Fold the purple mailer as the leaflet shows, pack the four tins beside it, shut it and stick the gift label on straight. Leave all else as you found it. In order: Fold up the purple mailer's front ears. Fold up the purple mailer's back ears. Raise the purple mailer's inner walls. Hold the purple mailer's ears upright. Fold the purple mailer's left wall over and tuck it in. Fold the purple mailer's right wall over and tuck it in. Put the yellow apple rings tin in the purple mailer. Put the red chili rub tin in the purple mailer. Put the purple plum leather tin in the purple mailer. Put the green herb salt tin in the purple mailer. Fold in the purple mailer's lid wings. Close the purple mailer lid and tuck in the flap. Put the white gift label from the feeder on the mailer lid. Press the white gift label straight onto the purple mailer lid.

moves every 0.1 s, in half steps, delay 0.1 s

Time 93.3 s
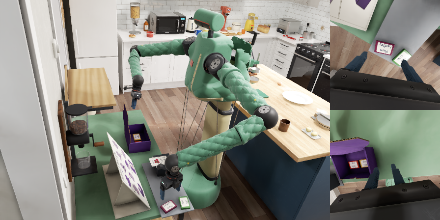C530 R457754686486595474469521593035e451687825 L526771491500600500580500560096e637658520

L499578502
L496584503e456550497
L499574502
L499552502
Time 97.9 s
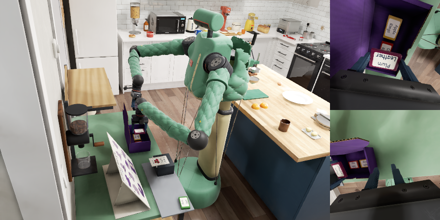C530 R457754686486595474469521593035e451687825 L472768630496600496595505531079e563711539

L472504578506506494500
L483502554505504496500
L493500526
hold
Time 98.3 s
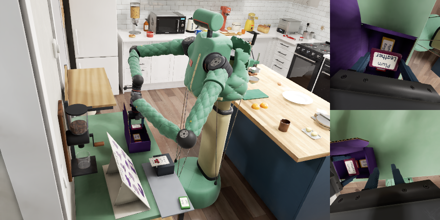C530 R457754686486595474469521593035e451687825 L467770645500600499596500527079e550718549

hold
hold
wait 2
L501498498
hold
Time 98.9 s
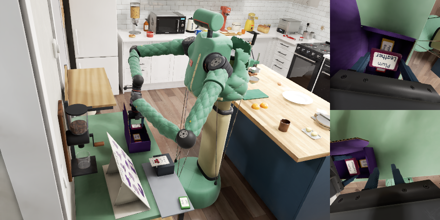C530 R457754686486595474469521593035e451687825 L467770646500600500596500527079e549719550

L501498498
hold
L503498499
hold
L503508499
L502522501
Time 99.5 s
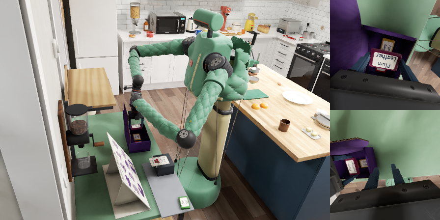C530 R457754686486595474469521593035e451687825 L467770645500600500596500527079e549719550

L504548502500502500500
L505568503e505520512
L506572501
L504564500
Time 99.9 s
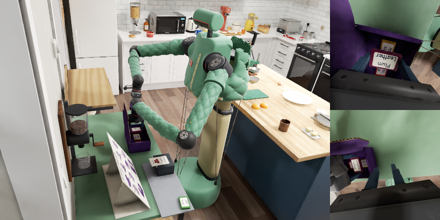C530 R457754686486595474469521593035e451687825 L467779645500600500596500526079e551721551

L503548499
L503534499502500501510
L503516499
L502504501500500500500
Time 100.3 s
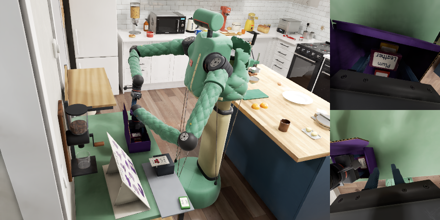C530 R457754686486595474469521593035e451687825 L467791645500600500596500526080e553725553

L502498501
hold
hold
hold
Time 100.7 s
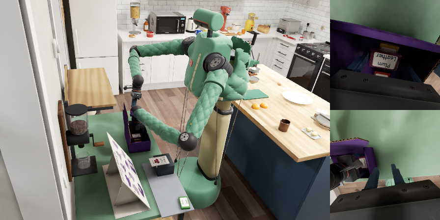C530 R457754686486595474469521593035e451687825 L467792645500600500596500526089e553725553

L500478500
L500454500
L500422500
L506404494500500500497
